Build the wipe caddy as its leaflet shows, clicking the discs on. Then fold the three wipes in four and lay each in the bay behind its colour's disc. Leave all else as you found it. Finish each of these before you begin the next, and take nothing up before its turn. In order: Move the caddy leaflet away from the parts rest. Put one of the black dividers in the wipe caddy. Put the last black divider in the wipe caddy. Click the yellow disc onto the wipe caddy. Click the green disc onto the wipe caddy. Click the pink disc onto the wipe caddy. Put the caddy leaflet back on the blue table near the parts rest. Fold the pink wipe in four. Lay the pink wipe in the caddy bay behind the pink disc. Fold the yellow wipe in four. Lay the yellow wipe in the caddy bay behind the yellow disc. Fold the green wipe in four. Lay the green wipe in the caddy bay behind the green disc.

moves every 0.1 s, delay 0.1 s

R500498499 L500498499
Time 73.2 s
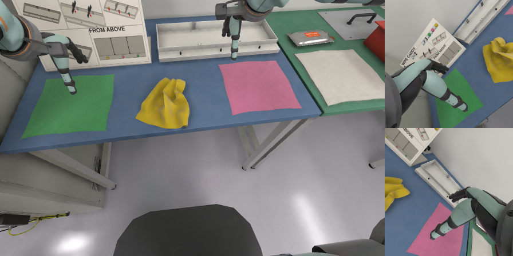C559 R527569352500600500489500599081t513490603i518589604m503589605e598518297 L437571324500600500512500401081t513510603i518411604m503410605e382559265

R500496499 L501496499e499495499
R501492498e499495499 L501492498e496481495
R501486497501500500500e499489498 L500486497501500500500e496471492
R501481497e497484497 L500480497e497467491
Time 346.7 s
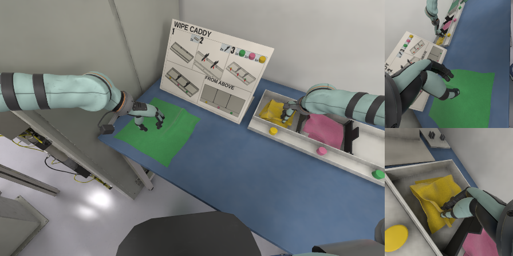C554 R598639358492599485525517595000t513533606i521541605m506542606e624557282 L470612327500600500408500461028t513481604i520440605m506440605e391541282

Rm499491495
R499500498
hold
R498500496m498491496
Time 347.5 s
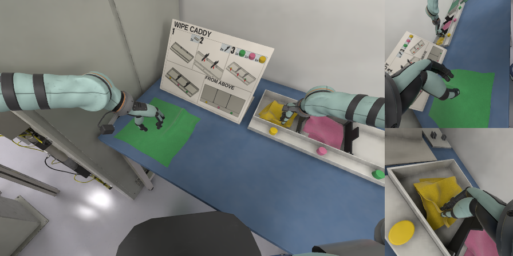C554 R597640355492599485525516596000t513534606i521540605m507541606e625557281 L470612327500600500408500461028t513481604i520440605m506440605e391541282

R497501493
hold
Ri497493497
hold
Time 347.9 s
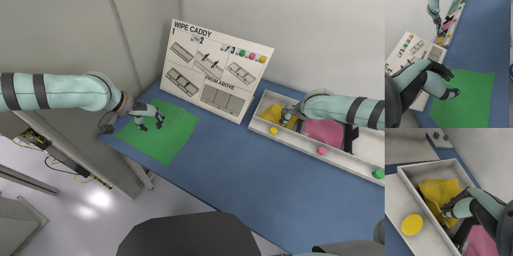C554 R596640353491599485525517595000t512534606i521539604m504540605e625556280 L470612327500600500408500461028t513481604i520440605m506440605e391541282

Rt502519493
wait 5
R500499499i496495497
Rt502509497i499501500m501500498
R500498499t501490500i500516502m502514500
Rt501481500i501523502m502524501
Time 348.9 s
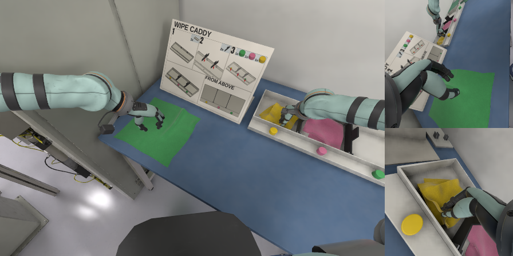C554 R596640353491598485525517595000t512535605i521542605m504544605e625556280 L470612327500600500408500461028t513481604i520440605m506440605e391541282

R500497500t501475499i499525500m501527500
R500494501t500480499i498524499m501523499
R500486501t500489499i497521497m500517498
R500475501i497515497m500511498
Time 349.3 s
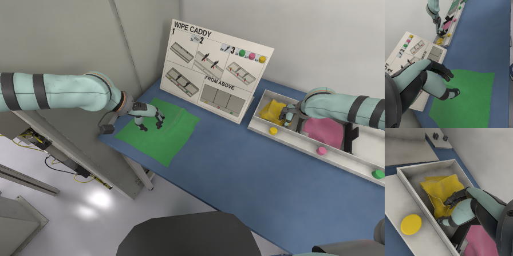C554 R596638353491598485525517595043t513512605i520567605m505569605e626555280 L470612327500600500408500461028t513481604i520440605m506440605e391541282

R497466500504496498500i500502500m500500501
R491461498508491497500i501495502m500495502
R485462497512487496500i502493502
R482467497514485496500i501495501m500496500
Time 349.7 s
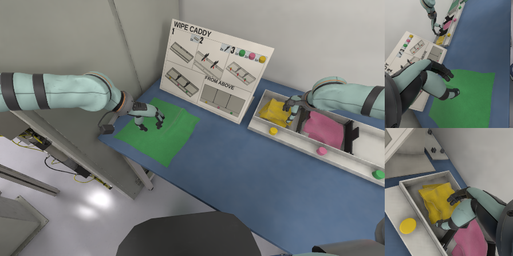C554 R593622354497600496513504599049t513510605i519571605m505571605e628547275 L470612327500600500408500461028t513481604i520440605m506440605e391541282

R485475497512487497500
R490483498508491498500
R495491499504495499500
R498497499
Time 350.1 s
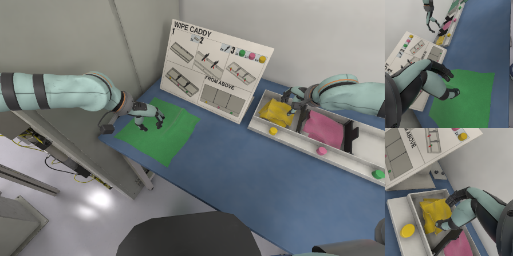C554 R588614354500600509499491600047t513510605i520569605m505569605e630544271 L470612327500600500408500461028t513481604i520440605m506440605e391541282

hold
hold
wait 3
R500499498
hold
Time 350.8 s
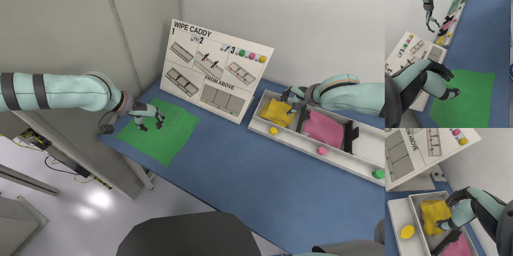C554 R588614353500600509498491600046t513510605i520569605m505569605e630544271 L470612327500600500408500461028t513481604i520440605m506440605e391541282

hold
hold
R487496494499496499500t500502500i500499500m500499500e498498505 L498500499500503500500t500506500i500494500m500494500
R473495489498490499500t500506500i500497500m500497500e498498506 L497501499500506500500t500509500i500492500m500492500
R461493485497485499500t500502500i500499500m500499500e497500508 L495501499500508500500
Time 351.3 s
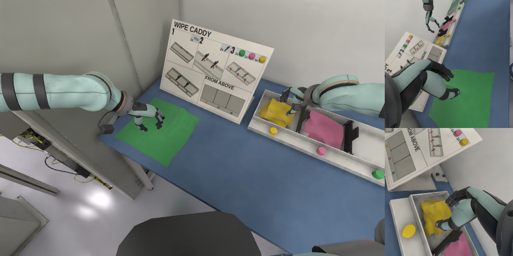C554 R584614352500600508494492599045t513510605i520568605m505569605e629543272 L470613327500600500407500465033t513483604i520438605m506438605e391543282

R453493482497482500500t500499500e495502511 L494502500500509500500
R450492483497481500500i500501500 L493502500500512500500
R449494487496482499500 L492504500500514500500
R447496493497482499500 L492504500500514500500
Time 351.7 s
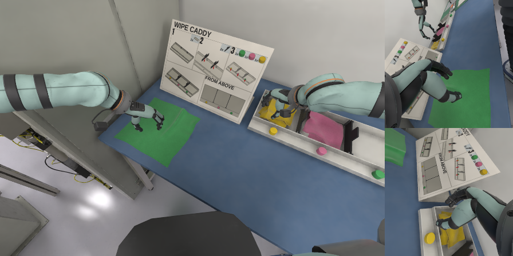C554 R564612345500600503467497595044t513511605i520568605m505568605e626545279 L467614327500600500402500480044t513489604i520433605m506432605e390547282

R447498499498482500500 L492503500500514500500
R447500505499483500500 L493503500500514500500
R448501511500484500500 L493504500500514500500
R449501514500485501500 L492503501500514500500
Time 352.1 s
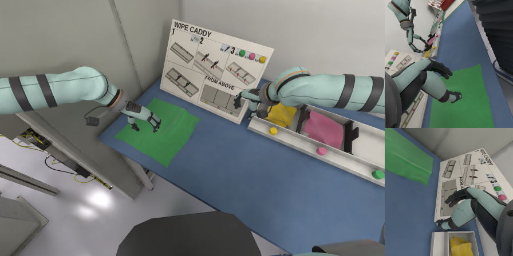C554 R538612346501600500441501581045t513511605i520568605m505568605e615552293 L464617328500600500400500505045t513490604i520433605m506432605e391552282

R450502515500485501500 L492503500500514500500
R451503516500486501500 L493503499500514500500
R451504518501487501500e458509528 L493503500500514500500
R452505520501488500500 L493503500500513501500
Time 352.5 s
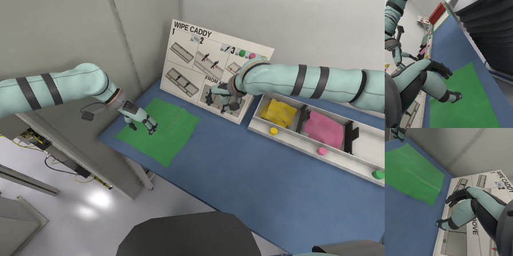C554 R519614352501600499426501568045t513511605i520568605m505568605e598556306 L461618328501600500403501524045t513490604i520433605m506432605e393555283

R453506522501490500500 L493503500500512501500
R455507525501493501500 L494502500500512500500
R457509526501494501500 L496502499500510500500
R460509525501495501500 L497501499501508500500e506500505
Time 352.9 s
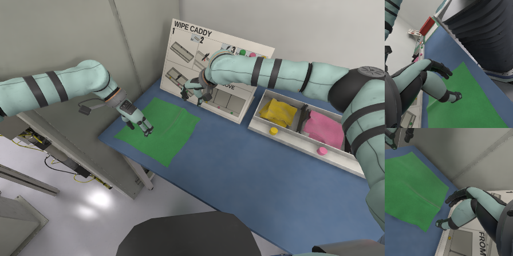C554 R498617362501600499417501556045t513511605i520568605m505568605e576561314 L458620328501600500409501542045t513490604i520433605m506432605e396557285

R465508522501496500500 L497501499501507500500
R475506517 L498500499500505501500
R484503512502499501500 L499500499500503501500
R493501506 L500499499500502500500
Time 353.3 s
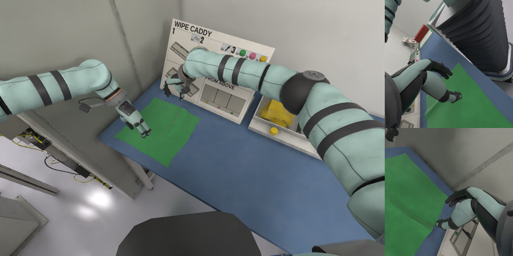C554 R484621371501600499414501551045t513511605i520568605m505568605e559565315 L457621328500600500414500550045t513490604i520433605m506432605e397557286

hold
hold
hold
hold
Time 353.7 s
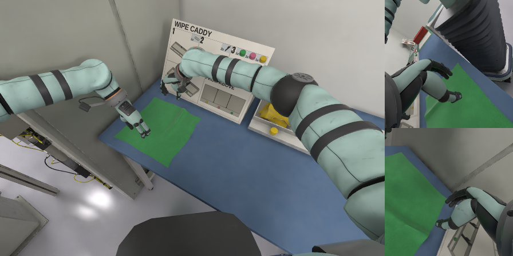C554 R482621372500600500414500551045t513511605i520568605m505568605e558565315 L457621328500600500414500551045t513490604i520433605m506432605e397557286

hold
hold
R502498499
hold
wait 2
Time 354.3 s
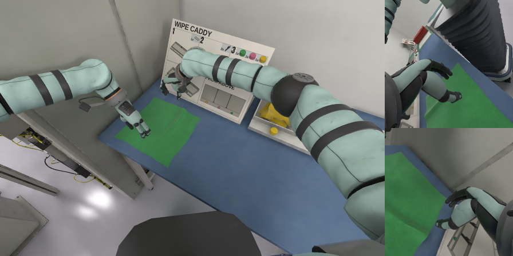C554 R482621373500600500414500551045t513511605i520568605m505568605e558565315 L457621328500600500414500551045t513490604i520433605m506432605e397557286

R502508497 L501508499
R503519497 L502519498
R503527497 L502527498
R502531497 L502531498
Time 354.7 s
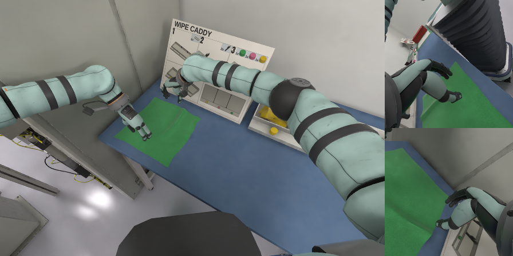C554 R483631372500600500414500551045t513511605i520568605m505568605e557570313 L457631328500600500414501551045t513490604i520433605m506432605e399562286

R502528497 L502529498
R501522497 L502523498
R501516497 L501516498
R501511498 L500511499
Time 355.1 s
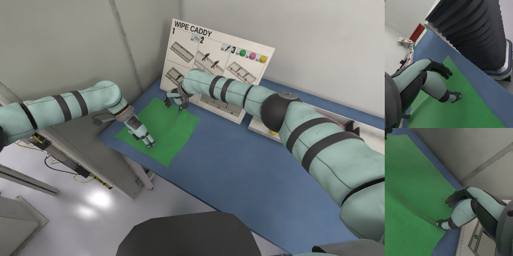C554 R484641372500600500414500551045t513511605i520568605m505568605e554576311 L457641328500600500414501551045t513490604i520433605m506432605e401569286

R501505498 L501506499
R501500498
hold
hold
hold
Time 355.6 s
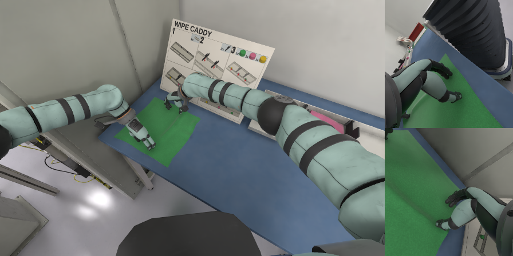C554 R484642371500600500414500551045t513511605i520568605m505568605e553577310 L457642328500600500414500551045t513490604i520433605m506432605e402571286

R501498499
L501497499
hold
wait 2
R501499498 L500501499e504499503
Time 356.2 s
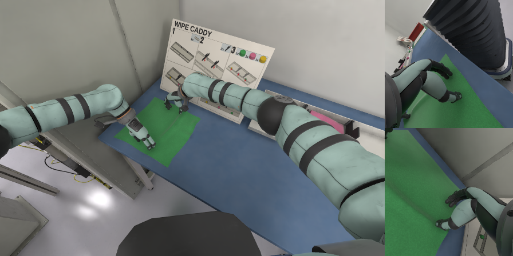C554 R484642372500600500414500551045t513511605i520568605m505568605e553577310 L457642328500600500414500551045t513490604i520433605m506432605e402570286

R501501498 L500503499
hold
hold
Li501499500
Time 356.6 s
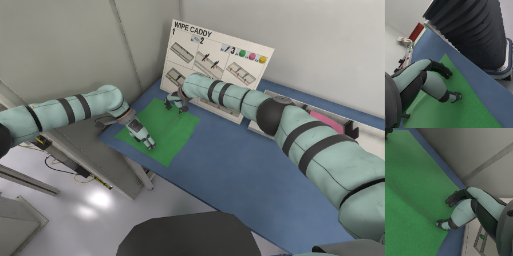C554 R483643372500600500414500551045t513511605i520568605m505568605e552578311 L457643328501600500414501551045t512490604i520433605m506432605e402570287

Rm500500501
hold
Lt500499501m499499500
Rt500503500i500497500m500497500 Lt500496500i500502500m499502500
R501501499t500509500i500492500m500492500 Lt500491500i500508500m500508500
Rt500512500i500488500m500488500 L501502499t500488500i500512500m500512500
Rt500512500i500488500m500491500 Lt500488500i500512500m500512500
R502502498t500511500i500487500m500501500 Lt500488500i500499500m500512500
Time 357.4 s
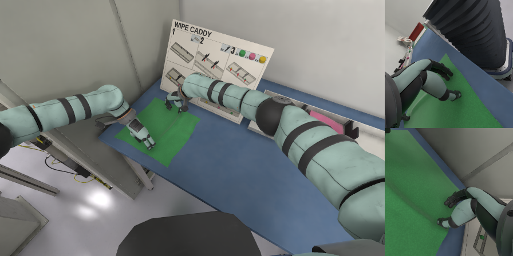C554 R483643372500600501414499551027t513520605i520556606m505563606e552578311 L458643328501600500414501551030t513482605i521436606m505443605e403570288

Rt500511500i500494500 Lt500488500
Rt500506500i500494500 L499503499t500489500m500505500
Rt500505498i499496499m500495499 Lt501494498i499505499m500502499
Rt501517494i499490497m500488497 Lt502482494i499514498m499508497
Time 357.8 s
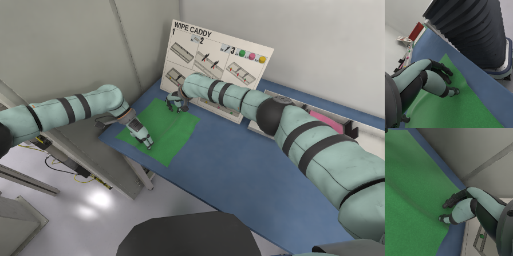C554 R484643372501600500414500551021t513523605i520549605m505564605e552578311 L457643329500600500414500551023t512478605i520436605m505450605e403570288

Rt503527488i498486494m499482495 L501504499t503471488i498519496m499513494
Rt503531487i498486494m499484495 Lt504469487i498517496m499513494
R500501499t503521490 Lt503480491
Rm500496499 Lt501492496i499510497m500505498
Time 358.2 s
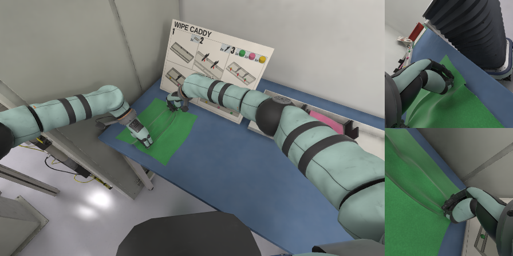C554 R483643372500600500414500551000t513542599i521544604m505550602e552578311 L458643328501600500414501551000t515453596i519447603m504461600e403570287

Ri496489496m500495499 Li499510497m500503499
Rt503512494i496489496m500494498 Lt498517508i501496502m501491506
Rt503511495 Lt498507504i500501500m500496503
Rt503511495i497490496m500495498 Lt498515507i501496502m501493505
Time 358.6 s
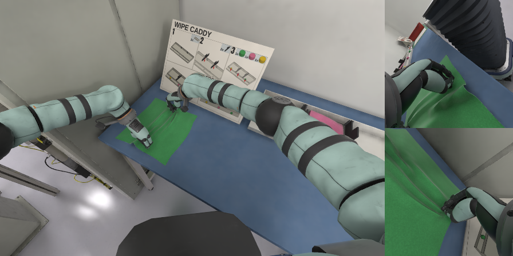C554 R483643372500600500414500551000t513543599i520541604m505550603e552578311 L458643328501600500414501551000t515460601i519447604m505458603e403570287

R500499499t503511495m500494498 L501499499500500500500t499499500i500502500m500502500
Ri496490496 Lt500489495i499507498m500506497
R501499498m500493497 Lt502480490i499510497m499511494
Rt503512494 L500499499
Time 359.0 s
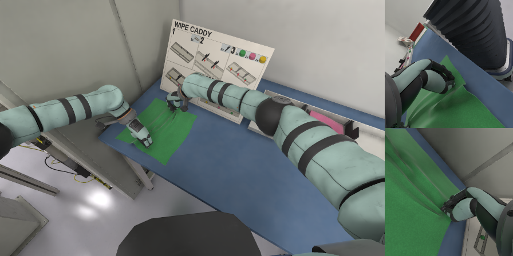C554 R483643372500600500414500551000t512542600i520540604m505549603e552577310 L458643328501600500414501551000t515457600i519450604m505461602e403570287

Ri497490496 Li499508497
Rt503508497i498492497m500496498 Lt497515505i500504501m501488504
Rt502503499i498495498m500498499 Lm501487505
Rt501499501i497498499m500499500 Li501504501
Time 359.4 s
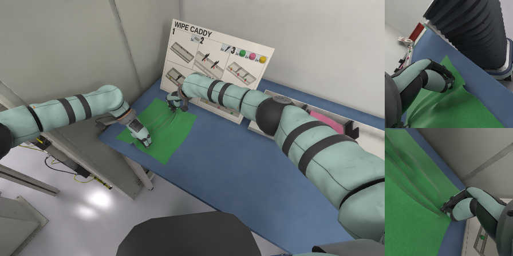C554 R483643372500600500414500551000t513542600i521539604m505550604e552577310 L458643328501600500414501551000t515461602i519450605m505459602e403570287

Rt501502500i498496499 Lt498504503i501502501m500500503
R501499499t502505498i498494497m500496498 Li501505500m500504501
R501498499 L499499499t500496501i500506500m500505500
R501498499t502506498m500495498 L499498499t500495500i500507499m500506499
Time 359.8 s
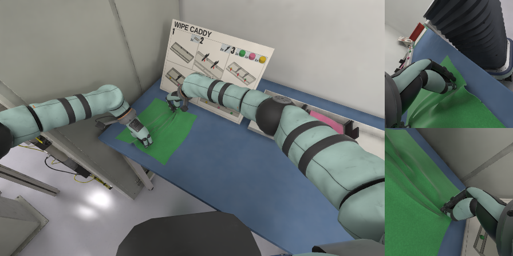C554 R483642372500600500414500551000t512542601i520539604m505550604e552577310 L458642328501600500414501551000t513466605i521454606m506457606e402570287

R501495498 L499496499t500494499i499508498
R501491498i497494498 L500492499t500494499i499504499m500502499
R501487498 L501487499t501490496i498505498m499505497
R501481498 L502481498t501483494i497507497m498508496
